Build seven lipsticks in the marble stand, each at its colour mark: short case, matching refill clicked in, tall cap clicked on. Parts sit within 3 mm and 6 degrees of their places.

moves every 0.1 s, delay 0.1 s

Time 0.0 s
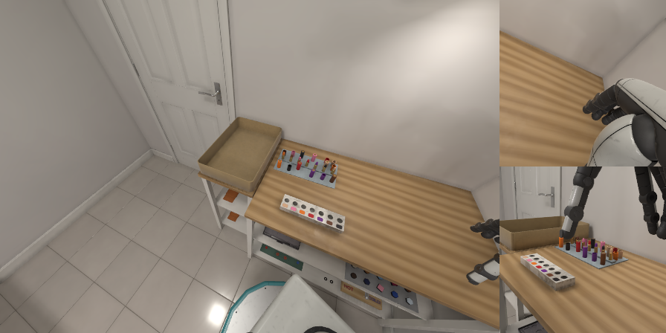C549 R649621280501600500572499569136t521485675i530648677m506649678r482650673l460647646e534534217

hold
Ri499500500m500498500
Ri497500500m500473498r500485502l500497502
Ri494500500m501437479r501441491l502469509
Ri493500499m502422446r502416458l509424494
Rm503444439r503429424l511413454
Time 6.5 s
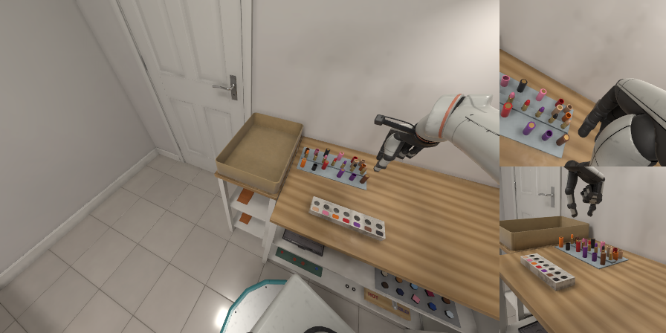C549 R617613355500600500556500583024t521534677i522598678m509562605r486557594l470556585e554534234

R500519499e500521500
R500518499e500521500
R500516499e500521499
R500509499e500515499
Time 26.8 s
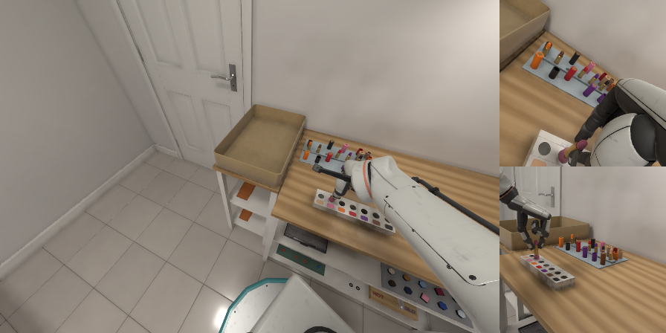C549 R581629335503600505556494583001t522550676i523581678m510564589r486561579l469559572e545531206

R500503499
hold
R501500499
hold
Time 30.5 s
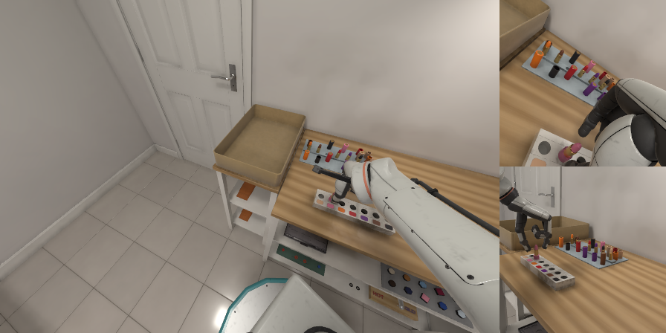C549 R581630334503600505556494583024t521534676i522599678m509561605r486557593l470555585e545531206

R517479519500505501500
R526490530499509501500
R531498537499512501500
R534503540500513500500
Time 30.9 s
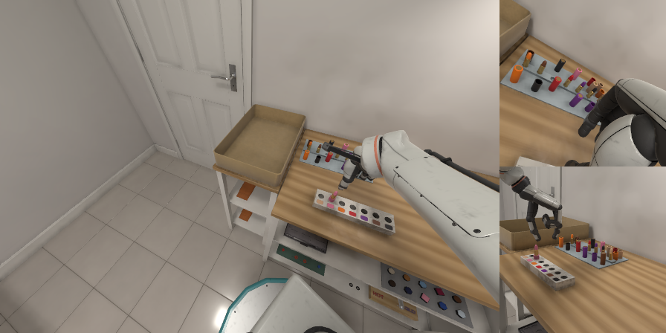C549 R587620342502600505562495578024t521534676i522599678m509561605r486557594l470555585e547530213

R535504541500514500500
R535504541500514500500
R535505540500514499500
R535505541500514499500
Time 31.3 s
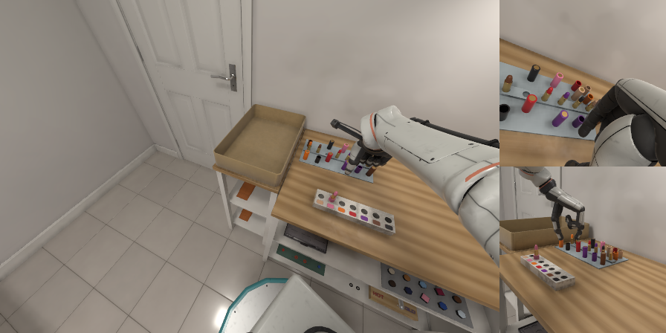C549 R604622361500600502578499562024t521534676i522599678m509561605r486557594l470555585e553531237

R535504542500515499500
R534504540501514499500
R535504540501514499500
R534504539501514500500
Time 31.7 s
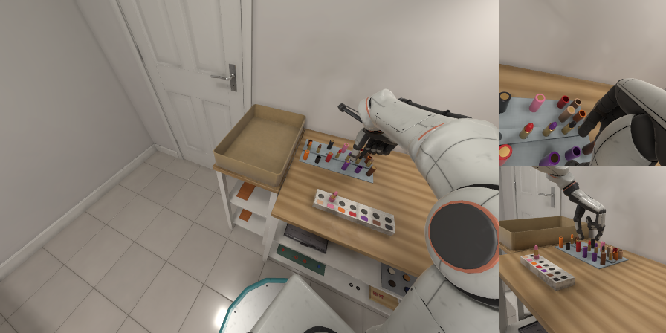C549 R618624379500600501590500544024t521534676i522599678m509561605r486557594l470555585e560538260

R531504537500513500500
R529503534500511499500
R526503530501509499500
R524503527501507499500
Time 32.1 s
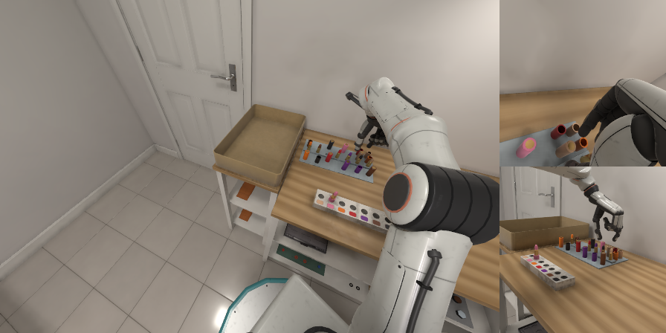C549 R632626395499600500596501527024t521534676i522599678m509561605r486557594l470555585e568554281

R517503519
R510504511
R505501505501500499500
hold
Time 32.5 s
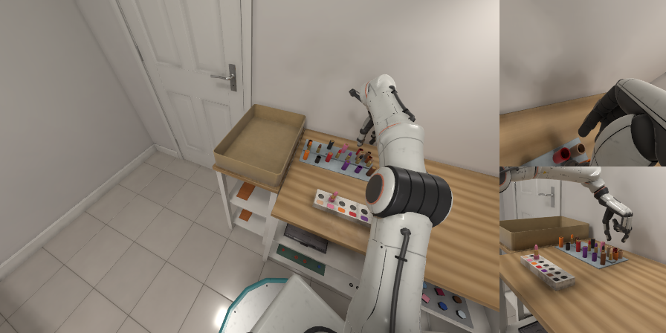C549 R638628402499600500597501523024t521534676i522599678m509561605r486557594l470555585e573569292

hold
hold
hold
hold
R499498498
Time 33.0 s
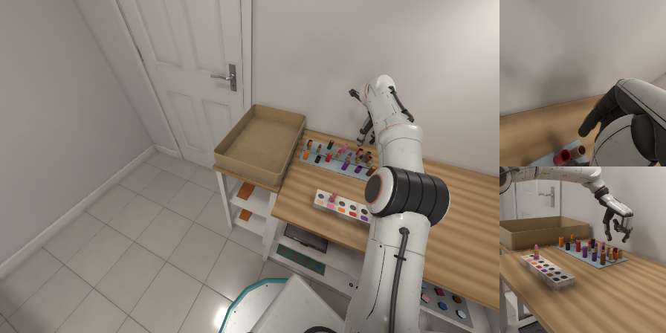C549 R638628402499600500597501523024t521534676i522599678m509561605r486557594l470555585e573570292

hold
hold
hold
R500506498t500501501i500497500
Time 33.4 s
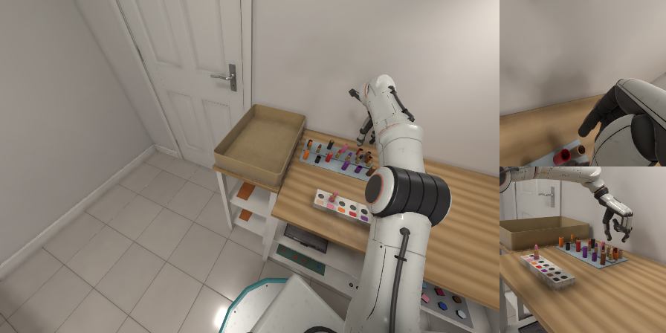C549 R638628402499600500597501523024t521534676i522599678m509561605r486557594l470555585e573569292

R499513498t500504501i500495500
R499520498t500504500i500495500
R500522498501500500500t500506500i500494500
R500519498t500506500i500494500
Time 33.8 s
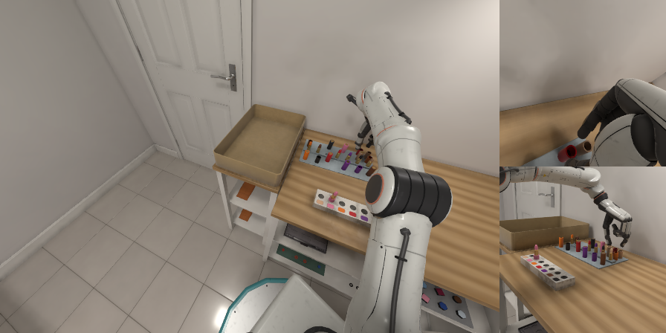C549 R638635402499600500597501523019t522538677i522594678m509561605r486557594l470555585e573569292

R500512498i500494500
R500505499t500505500i500494500
Rt499505500i500494500
Rt499505500i500494500
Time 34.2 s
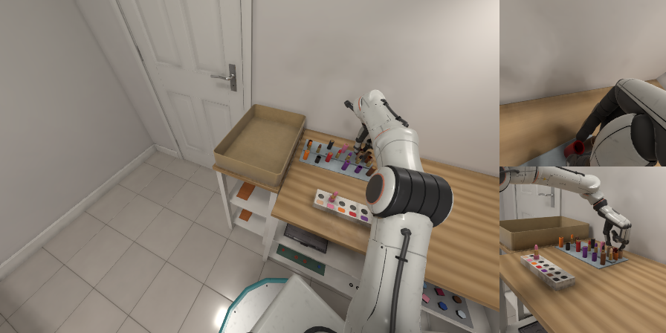C549 R638640402499600501597501523009t522544677i522587679m509561605r486557594l470555585e573568292

Rt500502500
Rt501505498i501494498m500500499r500500499l500500499
Rt502510497i502490497m500500496r500500496l501500496
Rt502514496i502488496m500499495
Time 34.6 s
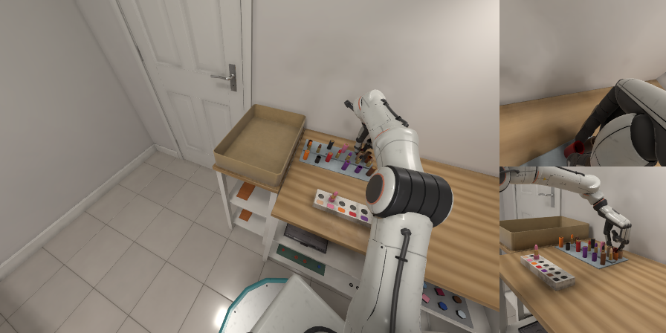C549 R638640402499600501597500523006t521546677i522584679m509561605r486557593l470555584e573568292

Rm500500495r500500496l501501496
R499497498t502514496i502487496m500500495r500500496l501501496
R500491498m500500495r500500496
R500482498m500500496r500501496l501501497
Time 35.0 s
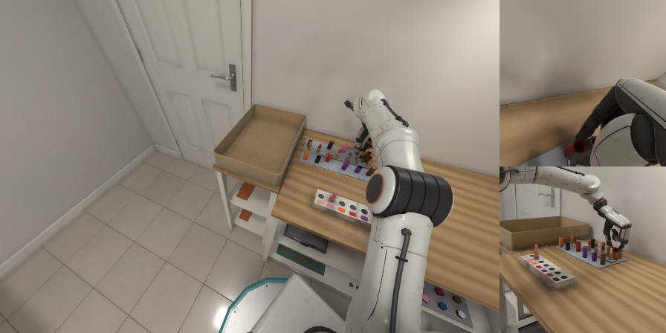C549 R638639402499600501597501523005t521547677i523584678m509562598r486557587l470556579e573568291

R499468497500497500500m500500496r500501496l500501497
R497457494500494500500m500500496r499501496l500501497
R494455487500492500500
R490461479500490500500m500501496r499501497l500501497
